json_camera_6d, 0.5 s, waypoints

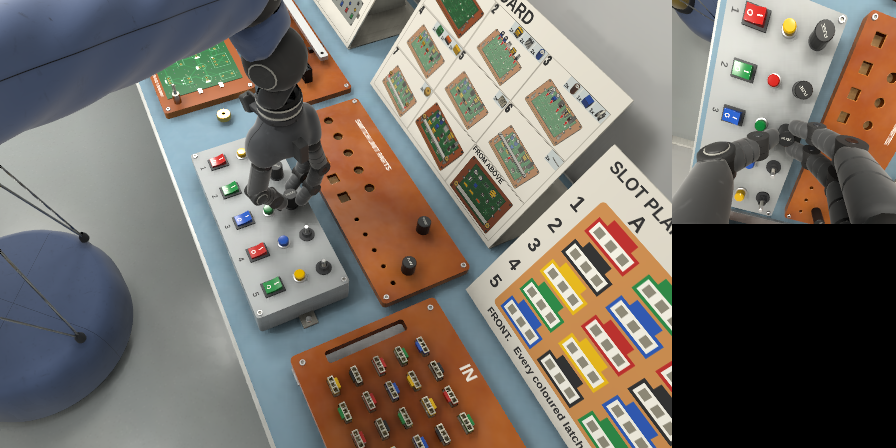R -73 -47 878, -1 56 83, 78 -52 35, 8, tips 0 -17 176, 15 15 177, -15 13 177. Base. Camera 779, 1 -56 -83
{"arm": {"position": [-0.073, -0.047, 0.878], "rotation": [-0.627, -0.650, 0.429, 0.779, -0.518, 0.353], "gripper": 0.008, "thumb": [0.000, -0.017, 0.176], "index": [0.015, 0.015, 0.177], "middle": [-0.015, 0.013, 0.177]}, "base": [0.000, 0.000, 0.000]}

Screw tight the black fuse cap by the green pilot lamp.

{"arm": {"position": [-0.075, -0.051, 0.879], "rotation": [-0.117, -0.824, 0.554, 0.993, -0.094, 0.071], "gripper": 0.007, "thumb": [0.000, -0.017, 0.177], "index": [0.015, 0.016, 0.176], "middle": [-0.015, 0.014, 0.177]}, "base": [0.000, 0.000, 0.000]}
